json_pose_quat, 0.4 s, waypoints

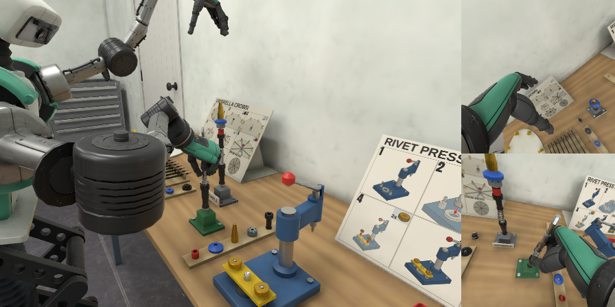R 476 -82 166, 7 36 -93, 98 -22 -1, 2, tips 16 35 124, 16 59 126, 6 45 63, -10 42 57, -22 41 52. L 599 157 534, 0 0 -100, -100 0 0, 96, tips 15 12 123, 21 -106 124, 4 -106 125, -13 -107 122, -28 -104 102. Base. Camera 211 -779 468, 42 85 -32, 90 -44 -1
{"right": {"position": [0.476, -0.082, 0.166], "rotation": [0.121, -0.768, -0.612, -0.145], "gripper": 0.002, "thumb": [0.016, 0.035, 0.124], "index": [0.016, 0.059, 0.126], "middle": [0.006, 0.045, 0.063], "ring": [-0.010, 0.042, 0.057], "little": [-0.022, 0.041, 0.052]}, "left": {"position": [0.599, 0.157, 0.534], "rotation": [0.000, 0.707, -0.707, 0.000], "gripper": 0.096, "thumb": [0.015, 0.012, 0.123], "index": [0.021, -0.106, 0.124], "middle": [0.004, -0.106, 0.125], "ring": [-0.013, -0.107, 0.122], "little": [-0.028, -0.104, 0.102]}, "base": [0.000, 0.000, 0.000]}

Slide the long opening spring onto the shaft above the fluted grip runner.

{"right": {"position": [0.475, -0.082, 0.166], "gripper": 0.003, "thumb": [0.016, 0.034, 0.124], "index": [0.016, 0.060, 0.126], "ring": [-0.011, 0.042, 0.057], "little": [-0.021, 0.041, 0.052]}}
